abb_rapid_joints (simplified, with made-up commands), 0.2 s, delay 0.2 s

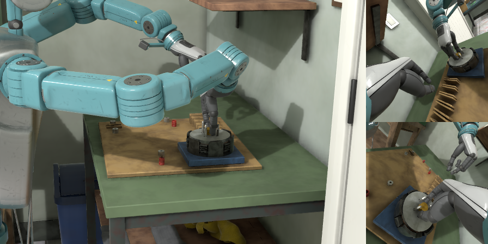R joints 108 61 -81 86 119 -77 -54, 566 -298 90, 0 0 -100, 22 98 0, 16, tips 15 25 125, 15 67 126, 7 45 64. L joints 132 5 -110 77 -75 29 -163, 620 -130 158, 15 -21 -97, -54 80 -26, 1, tips 16 -35 124, 16 -59 125, 7 -43 74. Torso joints 138. Base. Camera -154 -1614 561, 42 86 -29, 90 -44 1
T_ROB_R: MoveAbsJ [107.7,61.2,-80.7,85.8,118.9,-76.9,-53.7], v10, fine, tool0;
T_ROB_R: g_MoveTo 16.2;
T_ROB_R: Set_thumb [14.8,24.6,124.5];
T_ROB_R: Set_index [15.2,67.1,125.6];
T_ROB_R: Set_middle [6.7,44.7,63.7];
T_ROB_L: MoveAbsJ [132.5,5.4,-110.2,76.8,-74.8,29.0,-163.3], v10, fine, tool0;
T_ROB_L: g_MoveTo 0.9;
T_ROB_L: Set_thumb [15.7,-35.0,124.2];
T_ROB_L: Set_index [15.7,-58.6,125.4];
T_ROB_L: Set_middle [6.5,-43.2,74.5];
Set_torso [138.1];
Set_base [0.0,0.0,0.0];

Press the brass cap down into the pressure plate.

T_ROB_R: MoveAbsJ [107.9,61.1,-80.6,85.8,118.9,-77.2,-53.6], v10, fine, tool0;
T_ROB_R: g_MoveTo 17.5;
T_ROB_R: Set_thumb [14.9,23.8,124.5];
T_ROB_R: Set_index [15.3,69.0,125.6];
T_ROB_R: Set_middle [6.7,43.9,72.7];
T_ROB_L: g_MoveTo 1.4;
T_ROB_L: Set_thumb [15.6,-34.4,124.3];
T_ROB_L: Set_index [15.6,-58.7,125.4];
T_ROB_L: Set_middle [6.8,-43.3,74.0];
Set_base [-0.2,0.0,0.0];
